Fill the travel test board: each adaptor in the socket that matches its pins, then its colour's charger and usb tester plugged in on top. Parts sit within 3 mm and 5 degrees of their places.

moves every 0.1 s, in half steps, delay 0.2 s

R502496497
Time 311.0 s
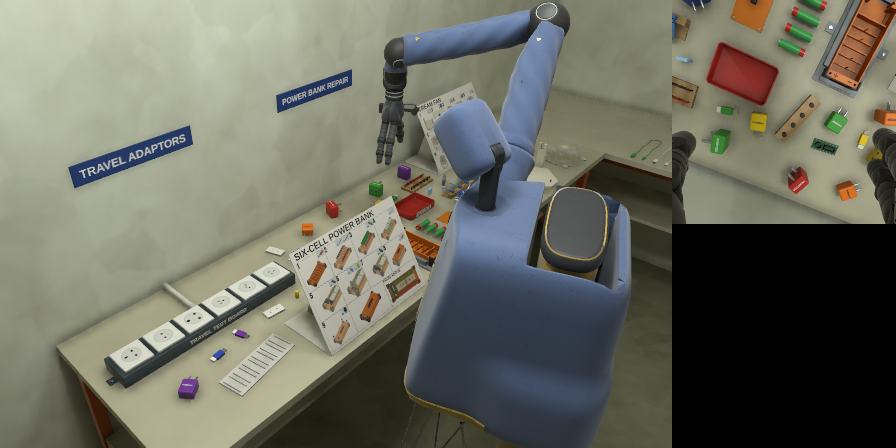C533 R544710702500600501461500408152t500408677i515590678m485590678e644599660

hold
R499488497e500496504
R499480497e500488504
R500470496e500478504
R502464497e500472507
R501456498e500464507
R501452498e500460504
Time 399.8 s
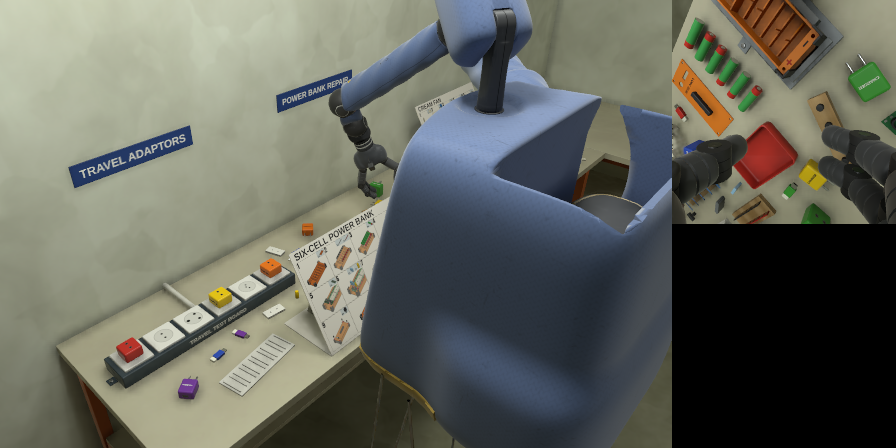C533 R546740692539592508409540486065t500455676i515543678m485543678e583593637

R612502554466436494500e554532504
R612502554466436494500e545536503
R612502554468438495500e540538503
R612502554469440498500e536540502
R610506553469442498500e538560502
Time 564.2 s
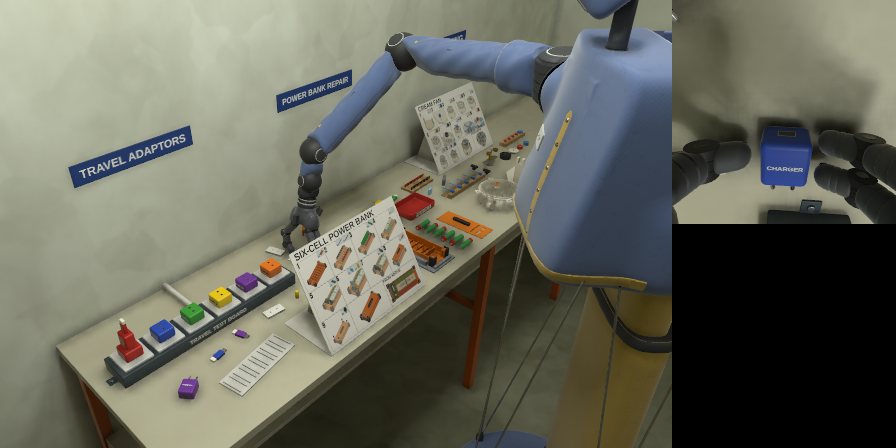C533 R463780643483597481574500433053t500461663i515537664m485537664e552630705

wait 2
R502498497
hold
R501496498501498498500
hold
R501496498500500500500
Rt500505496i500496496m500496496
Rt500506496i500495496m500495496
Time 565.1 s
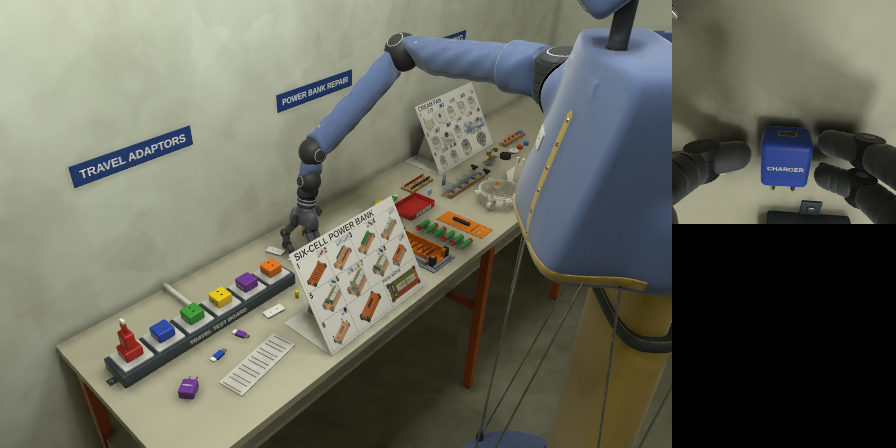C533 R463780643483597481575500434053t500461663i515537664m485537664e552630704

hold
Ri500496499m500496499
Ri500495500m500495500
Ri500495500m500495500
Rt500502500i500495500m500495500
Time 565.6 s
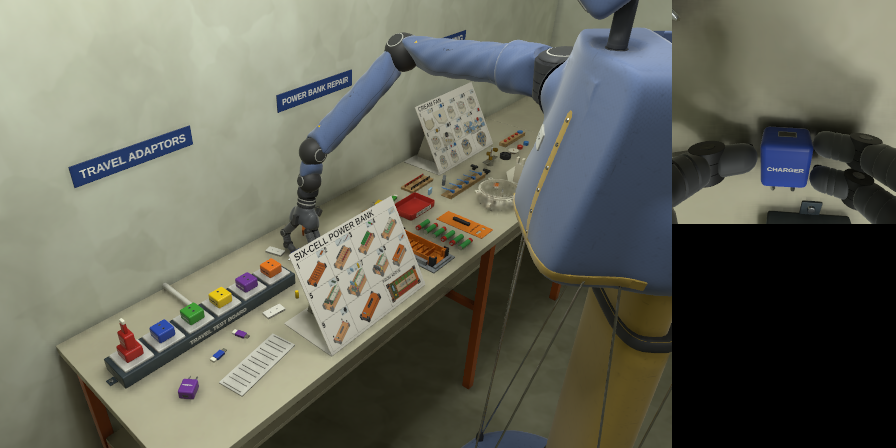C533 R463780643483597481575500434041t500467659i515531660m485531660e552630704

Rt500506500i500495500m500495500
Rt500501500i500499500m500499500
Rt500509496i500493497m500493497
Rt500518491i500485493m500485493
Rt500525487i500480490m500480490
hold
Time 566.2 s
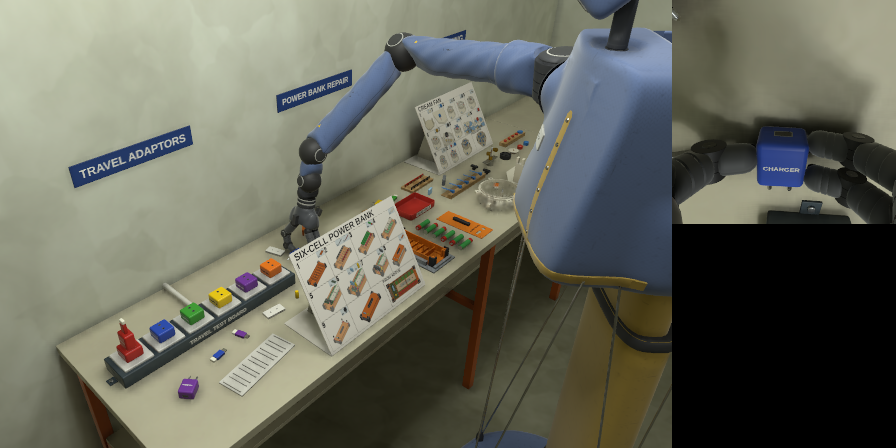C533 R463780643483597481575500434035t500469658i515527660m485527660e552630704

Rt500524488i500479490m500479490
hold
hold
R502476497
R500452496501498503500
